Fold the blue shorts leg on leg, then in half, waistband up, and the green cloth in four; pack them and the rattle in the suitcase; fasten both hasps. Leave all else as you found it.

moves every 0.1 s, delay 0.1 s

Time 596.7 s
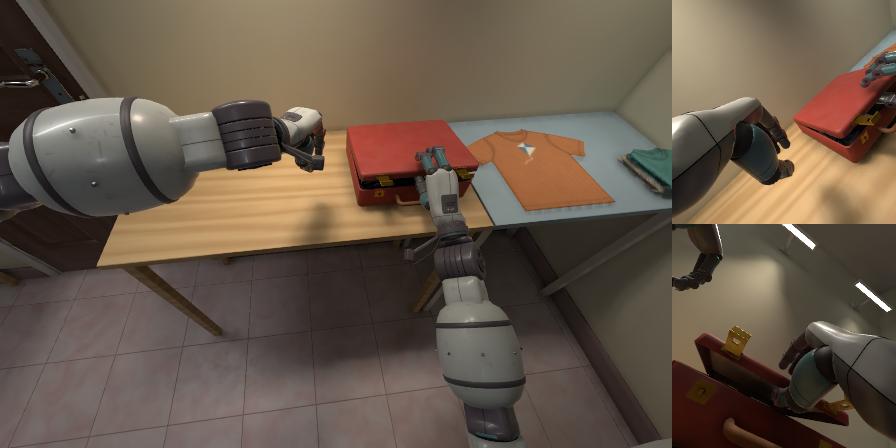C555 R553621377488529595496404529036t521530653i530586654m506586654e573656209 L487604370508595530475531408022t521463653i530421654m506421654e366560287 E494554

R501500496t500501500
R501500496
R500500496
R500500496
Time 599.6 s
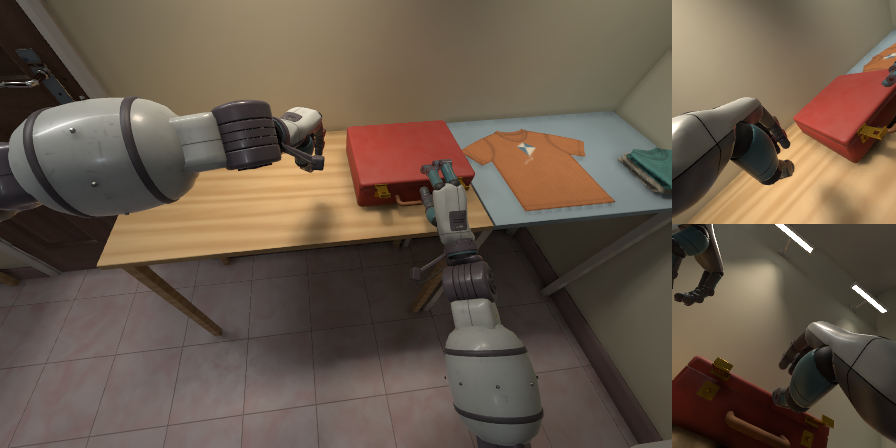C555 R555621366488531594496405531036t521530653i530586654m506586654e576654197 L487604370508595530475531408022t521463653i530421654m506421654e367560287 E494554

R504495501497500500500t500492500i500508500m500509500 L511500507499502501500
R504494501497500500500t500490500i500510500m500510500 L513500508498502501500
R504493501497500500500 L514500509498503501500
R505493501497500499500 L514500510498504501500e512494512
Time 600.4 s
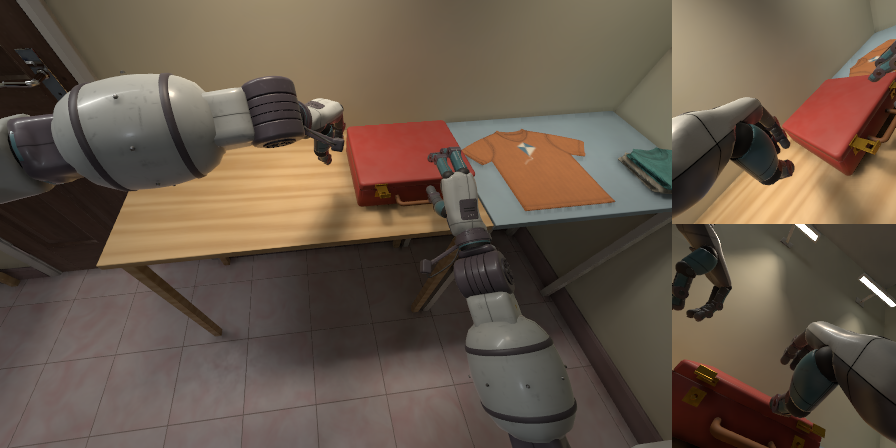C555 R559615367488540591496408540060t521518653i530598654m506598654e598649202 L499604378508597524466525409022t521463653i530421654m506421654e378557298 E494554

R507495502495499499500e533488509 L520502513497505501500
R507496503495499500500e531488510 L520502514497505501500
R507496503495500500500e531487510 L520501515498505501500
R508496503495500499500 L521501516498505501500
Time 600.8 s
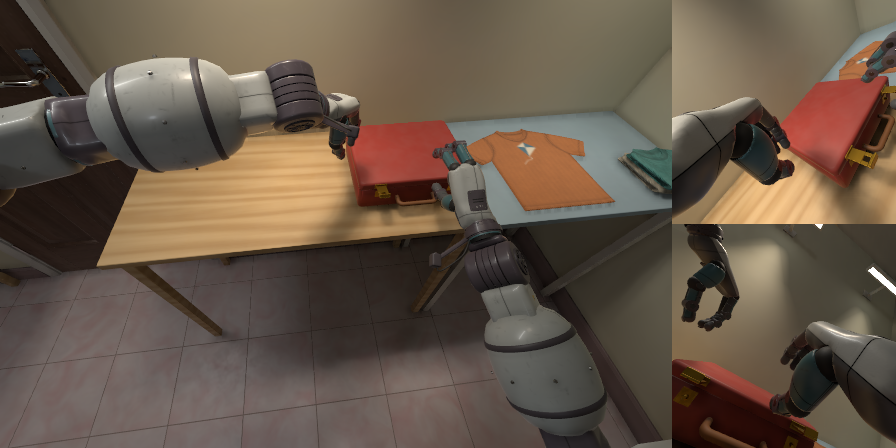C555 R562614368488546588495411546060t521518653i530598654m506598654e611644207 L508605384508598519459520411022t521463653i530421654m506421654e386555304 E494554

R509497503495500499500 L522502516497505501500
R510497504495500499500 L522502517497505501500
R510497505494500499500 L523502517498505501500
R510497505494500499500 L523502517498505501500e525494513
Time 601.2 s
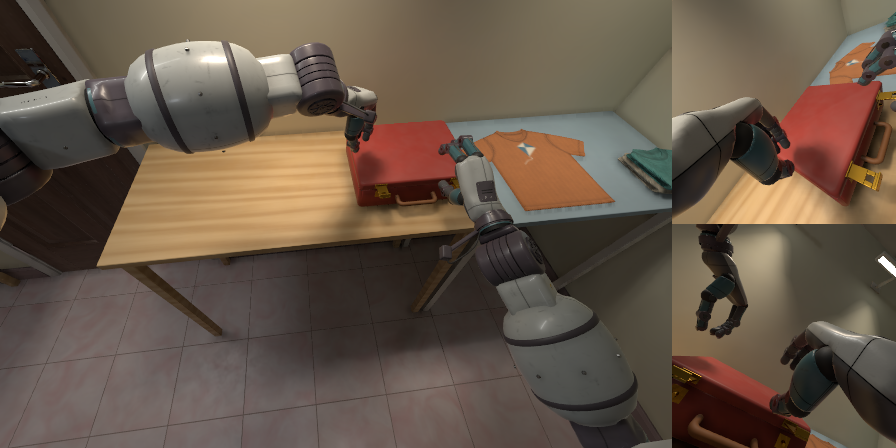C555 R565612370489553584493415552060t521518653i530598654m506598654e624637212 L517606391507599514452515414022t521463653i530421654m506421654e396554311 E494554

R510497505495500499500 L523503518498505501500e526493513
R510497505495500500500 L524503519498505501500
R510498505494500500500 L525505519498505502500
R510498506494500499500 L526504520498505501500
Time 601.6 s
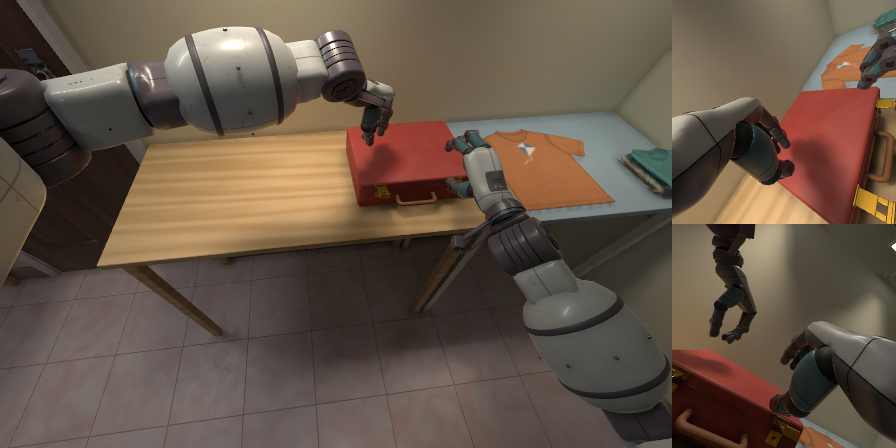C555 R570612372490559580493420559060t521518653i530598654m506598654e634629217 L527608399506599509445511417022t521463653i530421654m506421654e409552317 E494554

R509498506495500499500 L525505520498504501500
R509498506495500500500 L523506520499504502500
R508498505495500500500 L521506518499504502500e532500508
R508499505495500499500 L519507516499504501500e528500506
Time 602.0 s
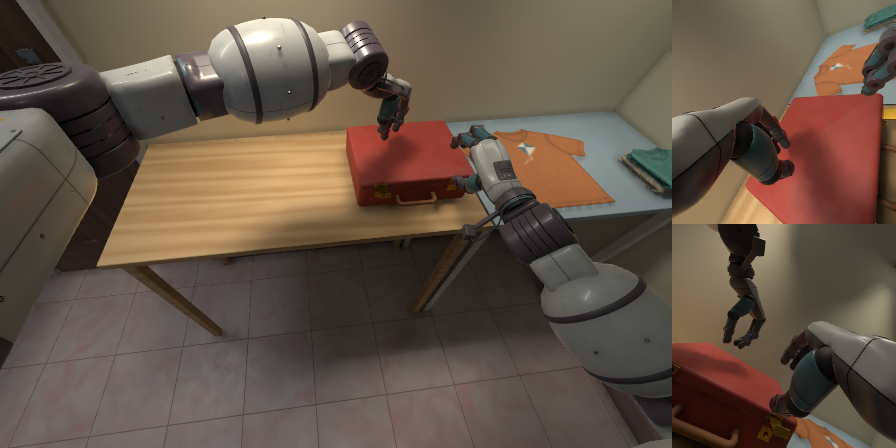C555 R574611374490566574492425566060t521518653i530598654m506598654e642622223 L539610408503600505438506421022t521463653i530421654m506421654e424552321 E494554

R507499505495500499500 L517507515499504501500
R506500505496500500500 L514508513499504501500
R505501505496500500500 L511508510499504501500
R504503505496499499500e513484510 L508509508499503501500
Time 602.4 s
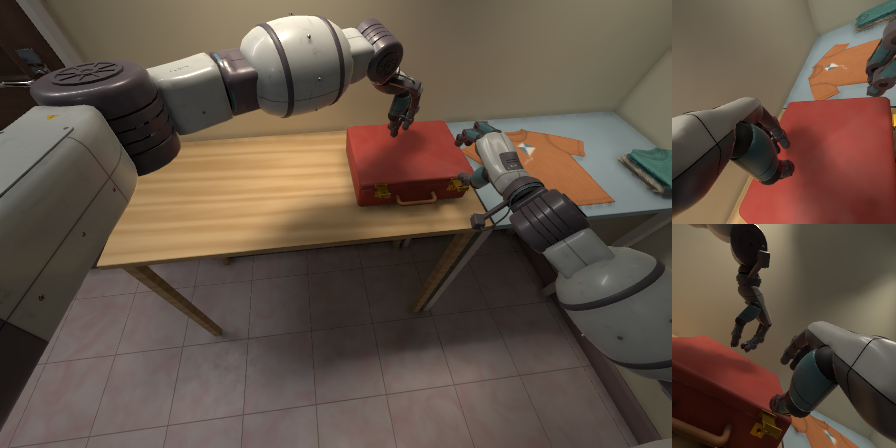C555 R576611376491570570492429570060t521518653i530598654m506598654e648616227 L545613413502600502434503425022t521463653i530421654m506421654e435554323 E494554

R504504505496499499500e511485509 L506510507
R504506505497500500500e507490507 L504512505500501500500
R504506505497500500500e505493506 L503513503
R503506505497500500500e504494506 L502515502
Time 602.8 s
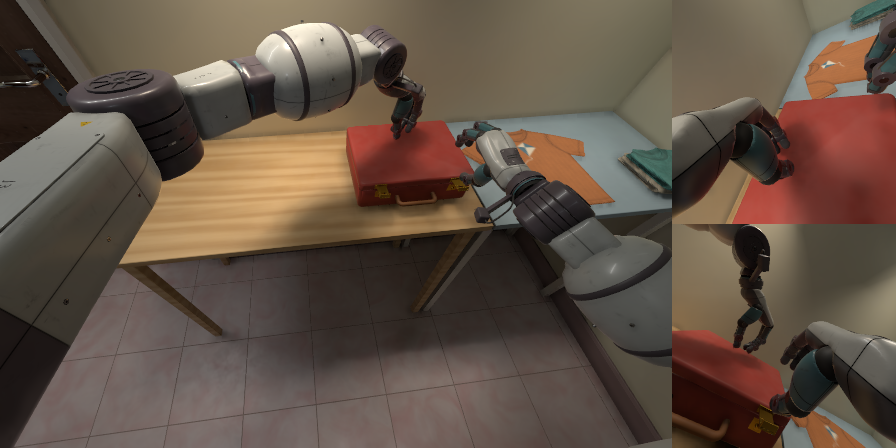C555 R578614378491574567491433574060t521518653i530598654m506598654e651611230 L547618416501600501432501427022t521463653i530421654m506421654e440557324 E494554

R502505504498500500500 L501514503
R502505503498500500500 L501513502
L500513501
R501502503
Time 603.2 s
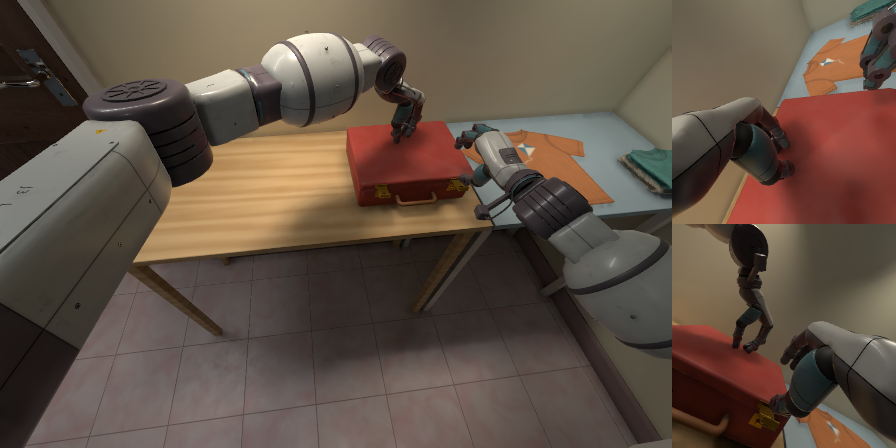C555 R579616380491576564491435576060t521518653i530598654m506598654e652610233 L548621417501600501432501427022t521464653i530421654m506421654e442559324 E494554

hold
hold
hold
hold
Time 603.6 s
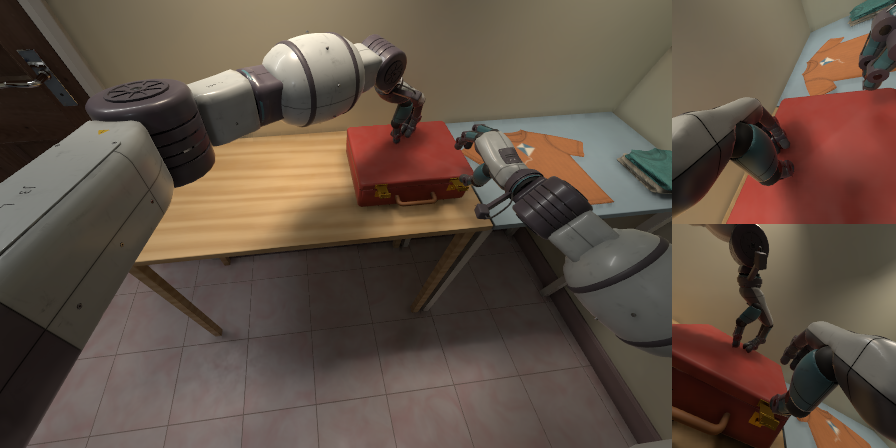C555 R579616380491576564491435576060t521518653i530598654m506598654e652610233 L548621417501600500432501427022t521463653i530421654m506421654e442558324 E494554

R501502503
R501503504
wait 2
R500503502
R499505502
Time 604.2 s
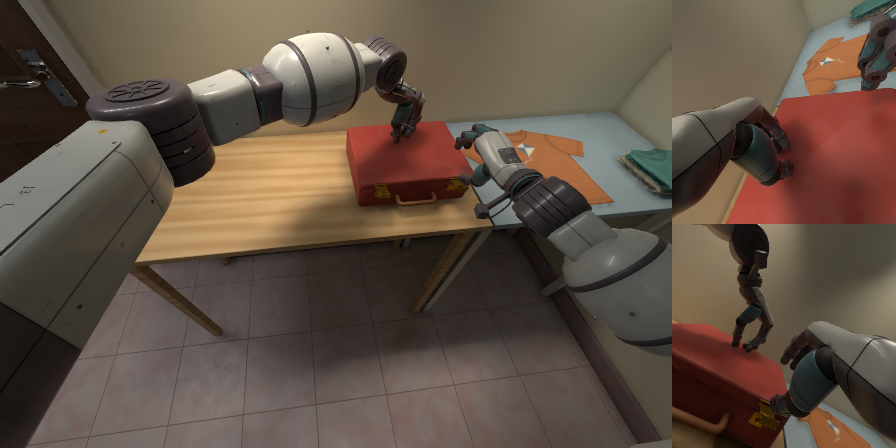C555 R579616381491576564490435576060t521518653i530598654m506598654e652610233 L548621417501600500432501427022t521463653i530421654m506421654e442558324 E494554

R499506502
R499505502
R499506502
R500506502 Lt501499501
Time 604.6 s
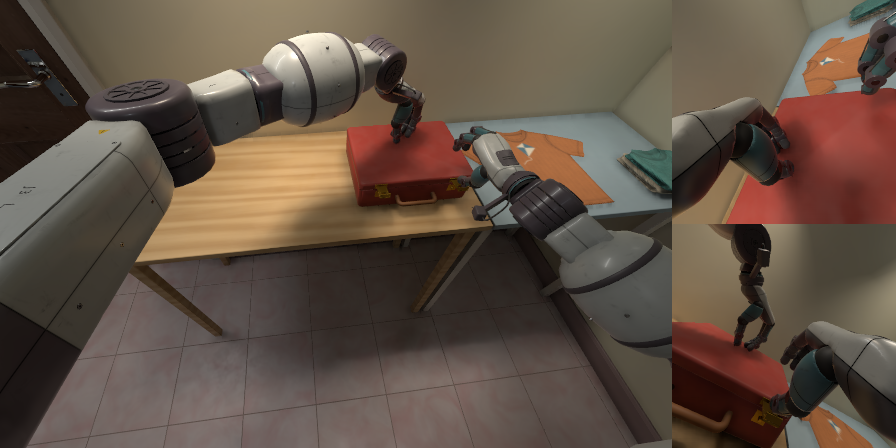C555 R579618381491576564490435576060t521518653i530598654m506598654e651611233 L548621417501600500432501427022t521463653i530421654m506421654e442558324 E494554

R500506502
R500506502
R501506502
R501506501
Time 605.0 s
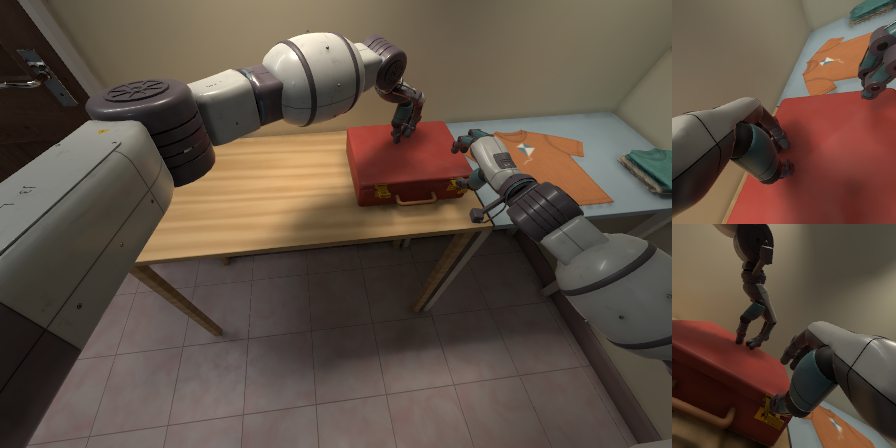C555 R578620381491576564490435576059t521518653i530598654m506598654e650613232 L548621417501600500432501427021t521463654i530421654m506421654e442558324 E494554

R501506501
R501506501
R501506501t500499500
R500507501
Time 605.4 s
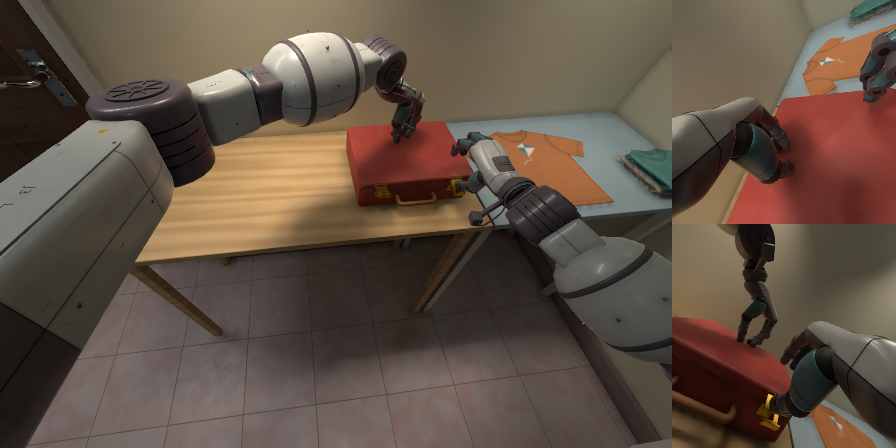C555 R579621380491576564491435576059t521518653i530598654m506598654e650613231 L548621417501600500432501427021t521463654i530421654m506421654e442558324 E494554

R500507502
R501506502
R501506503
R500506503
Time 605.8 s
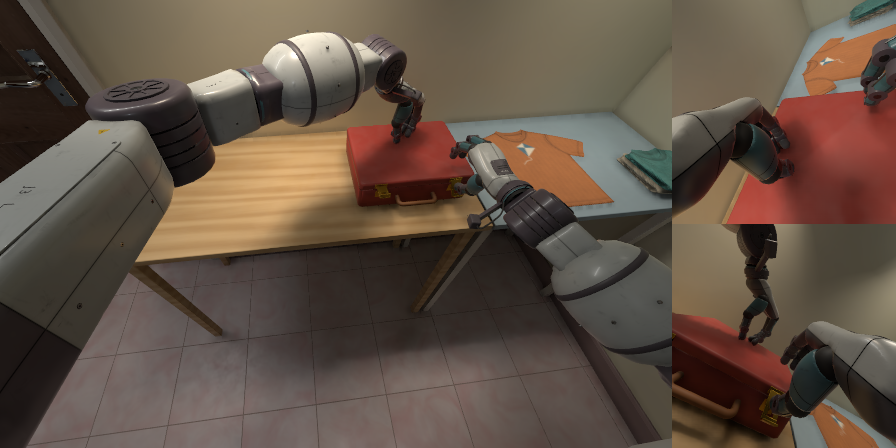C555 R579623380491576564490435576060t521518653i530598654m506598654e649615230 L548621417501600500432501427021t521463654i530421654m506421654e442558324 E494554

R500506503 Lt500500499
R500506504t501500499
R500506504
R500505504
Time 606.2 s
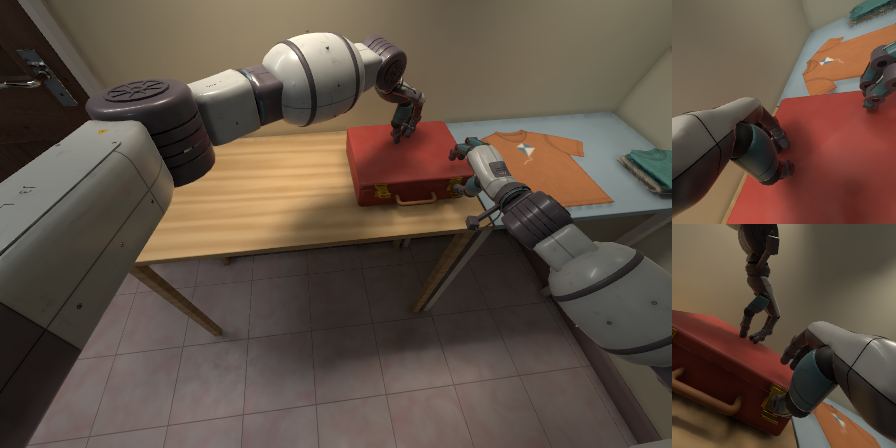C555 R578625381491576564490435576060t521518653i530598654m506598654e648616230 L548621417501600500432501427022t521464653i530421654m506421654e442558324 E494554

R500505505 Lt500498500i500501500
R500505505t501500501 Lt501493499i500503499m500502499
R500505506 Lt501489498i500506498m500503499
R500504506 Lt501488497i500506498m500503499
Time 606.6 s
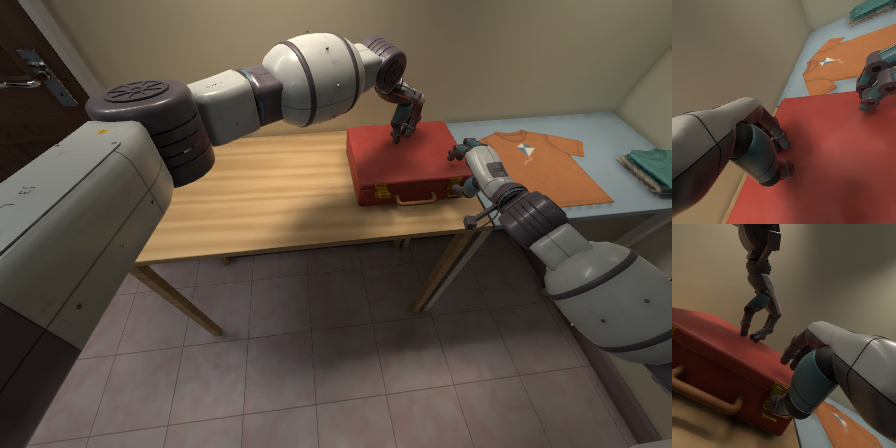C555 R578627382491576564491435576060t522517653i530598654m506598654e647617231 L548621417501600500432501427020t521463653i530423654m506422654e442559324 E494554

R500503506
R500503506t499500500 Lt500502501i500494502m500497501
R501503505
Rt500502500 Lt500504502i500495502
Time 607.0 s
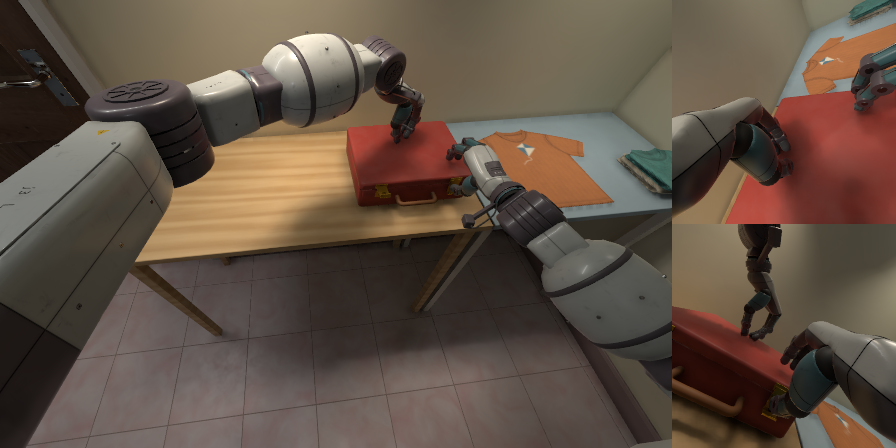C555 R578627384491576564490435576062t521516653i530598654m506598654e647617233 L547621417501600500432501427017t521461652i530424653m506423654e442559325 E494554

Lt500504502i500498501
Li500498501
Rt499503500 L500512501
Rt499504500 Lt500504501
Lt501505501
R501502504
R501502505t500505500 Li500498500
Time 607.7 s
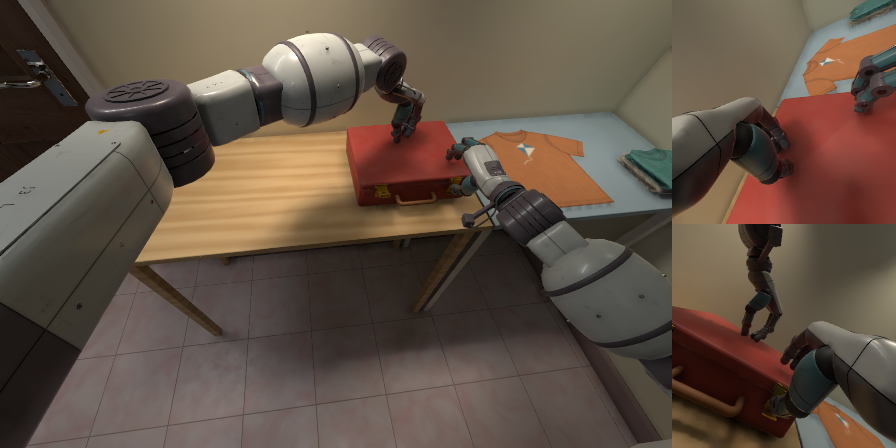C555 R578627384491577564491436576062t521516653i530598654m506598654e647617233 L548621417501600501432501427020t521462653i530421655m506421654e442559324 E494554

R501502506
R501503506 Lt501506501
R501503507t500507499
R501503507 Lt501506502
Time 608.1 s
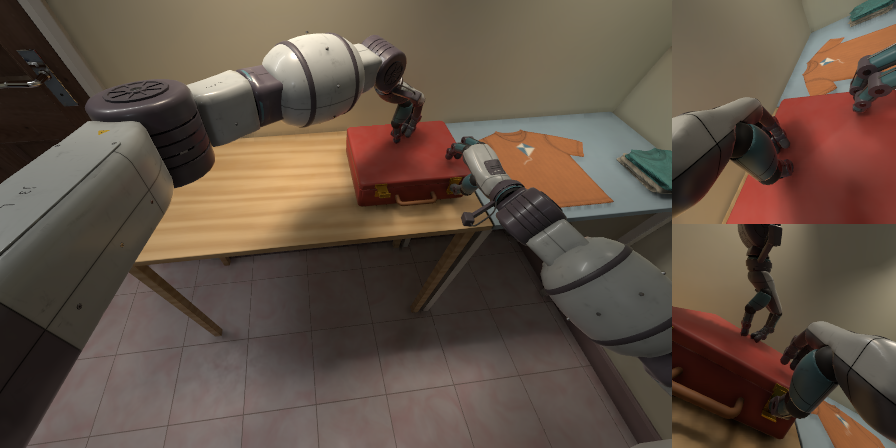C555 R578627384491577563490436576064t521514653i530598654m506598654e647616234 L548621417501600501432501427021t521462653i530420655m506421654e442559325 E494554

R501503507t500509499 Lt501506502
Rt500510500 Lt501507502
Rt500511500 Li500501500
Lt502508502
Rt500512500
Rt500513500
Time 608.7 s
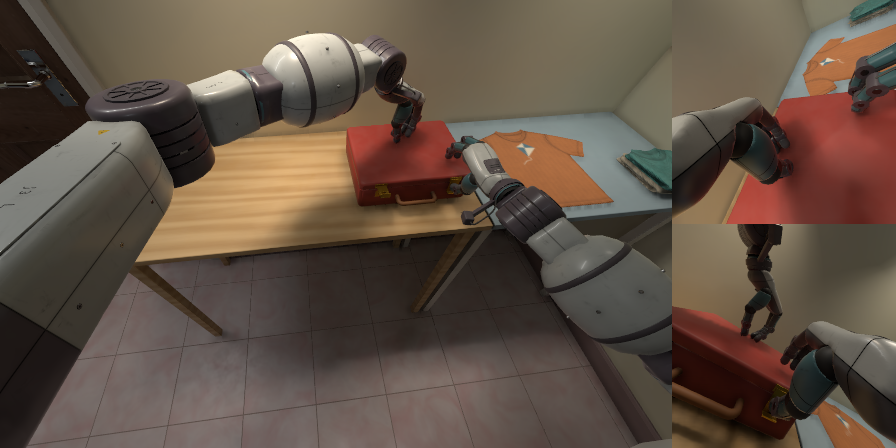C555 R578627385491577563490436576063t521515653i530598654m506598654e647616234 L548621417501600501432501427020t521462653i530421655m506421654e442559324 E494554

R501503504 Lt502509502
R501502500t501513499
R501501496t501513499e502499494
R502500493e504497491 Lt502510502
R502497490e503497490 Lt502510502
